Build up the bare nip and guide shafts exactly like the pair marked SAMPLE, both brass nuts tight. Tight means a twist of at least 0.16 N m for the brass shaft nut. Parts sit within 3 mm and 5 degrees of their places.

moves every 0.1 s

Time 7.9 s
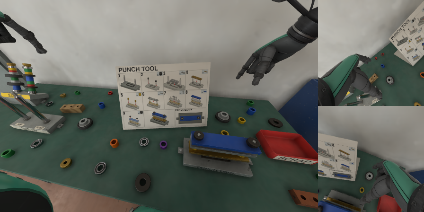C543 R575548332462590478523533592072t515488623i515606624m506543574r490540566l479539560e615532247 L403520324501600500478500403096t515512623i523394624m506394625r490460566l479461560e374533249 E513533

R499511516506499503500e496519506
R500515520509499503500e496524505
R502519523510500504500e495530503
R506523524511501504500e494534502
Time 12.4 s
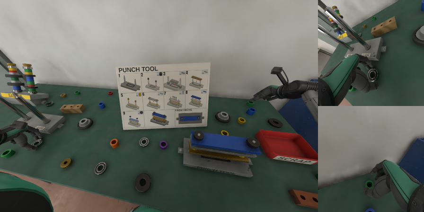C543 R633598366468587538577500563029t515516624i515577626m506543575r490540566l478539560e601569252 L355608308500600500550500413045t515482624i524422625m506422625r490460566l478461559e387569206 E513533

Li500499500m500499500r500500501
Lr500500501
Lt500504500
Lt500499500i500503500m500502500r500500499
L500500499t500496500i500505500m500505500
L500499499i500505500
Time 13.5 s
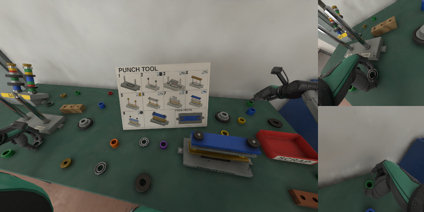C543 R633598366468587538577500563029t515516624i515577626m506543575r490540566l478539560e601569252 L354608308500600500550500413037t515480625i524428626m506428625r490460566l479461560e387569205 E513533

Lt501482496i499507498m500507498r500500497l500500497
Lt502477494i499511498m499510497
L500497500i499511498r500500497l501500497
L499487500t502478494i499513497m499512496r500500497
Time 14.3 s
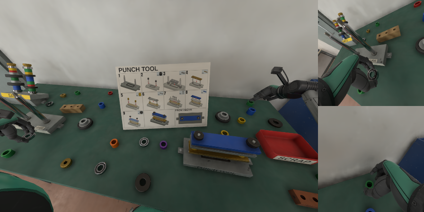C543 R633598366468587538577500563029t515516624i515577626m506543575r490540566l478539560e601569252 L352594311500600500549500413034t515478624i524429625m505429625r491460559l479461554e383565210 E513533

L485453517500501500500r500499498l500499498
L484454517
L484454517500501500500
L484454517r499499499l500499499
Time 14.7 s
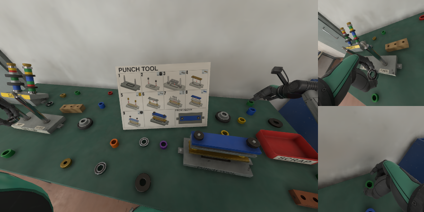C543 R633598366468587538577500563029t515516624i515577626m506543575r490540566l478539560e601569252 L346577317500600500548500412034t515478624i525429625m505429625r491459558l479460552e377558221 E513533

L484454518
L486456522
L489460525500499501500r500499499l500499499
L493468523500498501500
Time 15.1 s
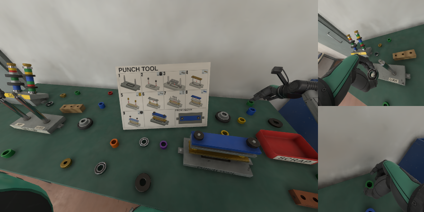C543 R633598366468587538577500563029t515516624i515577626m506543575r490540566l478539560e601569252 L340558326501600500547500412034t515478624i525429625m505429625r490459557l478459551e373548236 E513533

L497478518500498501500
L499488510
L499496504
hold
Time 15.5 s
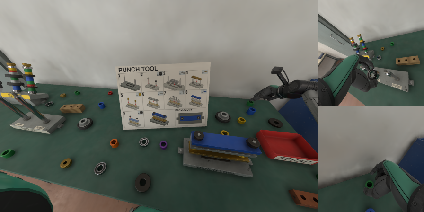C543 R633598366468587538577500563029t515516624i515577626m506543575r490540566l478539560e601569252 L338550332500600500549500413034t515478624i525429625m505429625r490458556l478458551e373543241 E513533

hold
L511501504
L520503508e500499497
L522504509e499496498
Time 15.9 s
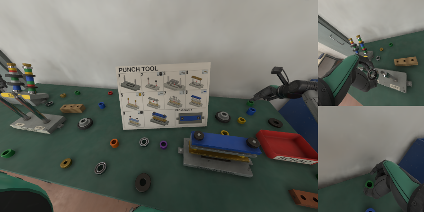C543 R633598366468587538577500563029t515516624i515577626m506543575r490540566l478539560e601569252 L342551334500600500549500413034t515478624i525429625m505429625r490458556l478458551e373544241 E513533

L518504507e500499498
L512508505
L506510503
L501515500
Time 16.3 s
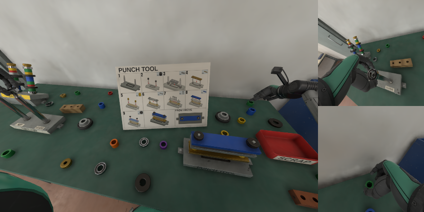C543 R633598366468587538577500563029t515516624i515577626m506543575r490540566l478539560e601569252 L348554336499600500549500413034t515478624i525429625m505429625r490458556l478458551e373544240 E513533

L500515500
L500512500
L500508500
L500504499
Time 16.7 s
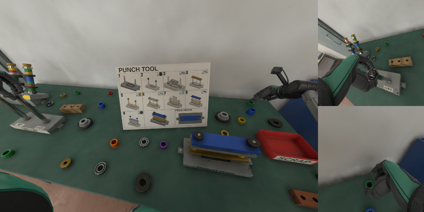C543 R633598366468587538577500563029t515516624i515577626m506543575r490540566l478539560e601569252 L348559337500600500549500413034t515478624i525429625m505429625r490458556l478458551e373545239 E513533

hold
hold
L500502500
hold
L499502500
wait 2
Lt501489498i498506499m501506499
L499500501t501500500i500500501m500501500
L499497500t500501500i500499500m500499500
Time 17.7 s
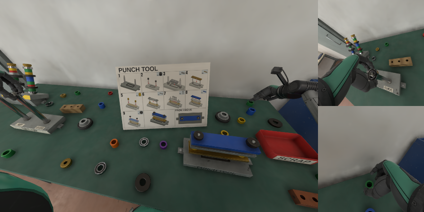C543 R633598366468587538577500563029t515516624i515577626m506543575r490540566l478539560e601569252 L348559337499600500549501413035t515478624i524429625m506428625r490458556l478458551e373545239 E513533

L500493500t500501500i500498500m500498500
L500489500499500499500t500501500m500498500
L500487500498500498500t500501500i500498500m500498500
L500492500i500498500r500501502l500501501
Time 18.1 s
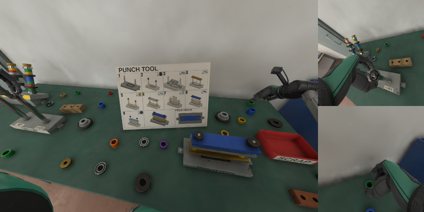C543 R633598366468587538577500563029t515516624i515577626m506543575r490540566l478539560e601569252 L348556337501600499549498413039t515481624i524426625m505426625r490458556l478458551e373544241 E513533

Lt500501500r500503503l501503503
Lm501499500r500501506l500501504
Lr500500504l500501503
Lt500497500i499503500m501503500r500500507l501501506
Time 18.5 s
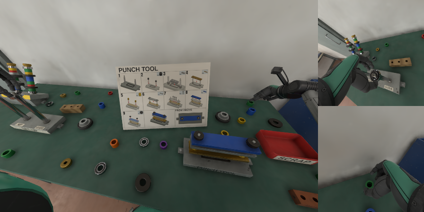C543 R633598366468587538577500563029t515516624i515577626m506543575r490540566l478539560e601569252 L348555337502600498549498413041t515481624i524425625m506425625r490460561l478460554e373543242 E513533

Lt500492500i499509500m500509500r500500505l501501505
L500501500t500488500i500512500m500512500
Lt500492500i500505500m500507500
L499500499499500500500t499500500m500500499r500500499
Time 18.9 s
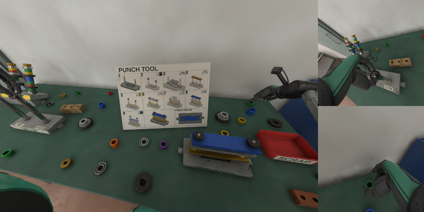C543 R633598366468587538577500563029t515516624i515577626m506543575r490540566l478539560e601569252 L348556337501600498549498413021t515471624i524435626m506435625r490460566l479461559e373543242 E513533

Lt500501500i500503500m500502500r499500500
Li500501500m500501500r499500500
Lt500499500m500501500r500500499
L500500500t500498500i500502500m500502500r501500500
L500503500t500499500i500502500m500501500
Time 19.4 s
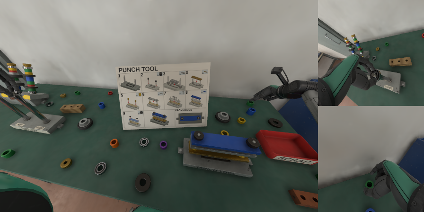C543 R633598366468587538577500563029t515516624i515577626m506543575r490540566l478539560e601569252 L347555337501600497549497413020t515472624i524436626m506436625r490460565l479461559e373543242 E513533

L500506500l500500499
L500508500t500499500i500501500l500500501
L500510500i500501500l500500499
L500512499r500500499
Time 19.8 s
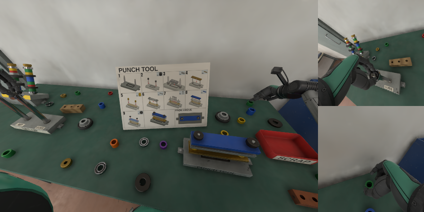C543 R633598366468587538577500563029t515516624i515577626m506543575r490540566l478539560e601569252 L347557337501600499549498413018t515471624i524438625m506437625r490460566l479461559e373544242 E513533

L499516499
L499519500
L498521500
L498520499
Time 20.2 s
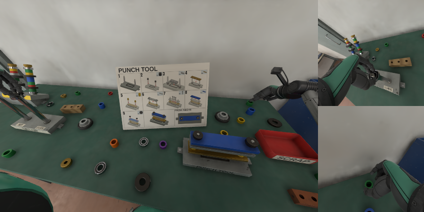C542 R632598366468587538577501563029t515516624i515577626m506543575r490540566l478539560e600569253 L347558338501600499549499413017t514471624i523439625m506438623r491460565l479461558e372544242 E513533

hold
hold
hold
L497519499
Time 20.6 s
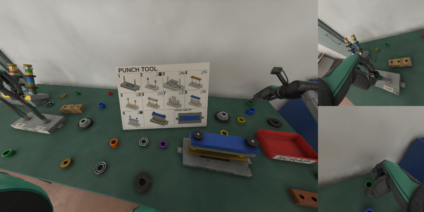C543 R632598366468587538577501563029t515516624i515577626m506543575r490540566l478539560e600569253 L347558338500600499549499413017t514471624i523439625m506438623r491460565l479461558e372545241 E513533

L497522499
L497524499
L498524499
L498526499
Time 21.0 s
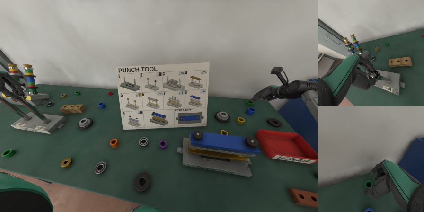C542 R632598366468587538577501563029t515516624i515577626m506543575r490540566l478539560e600569253 L347560338500600500549500413017t513471624i523439625m506438624r491460565l479461558e372545241 E513533

L497527500e500503493
L497526500e500502492
L497521499
L498511499
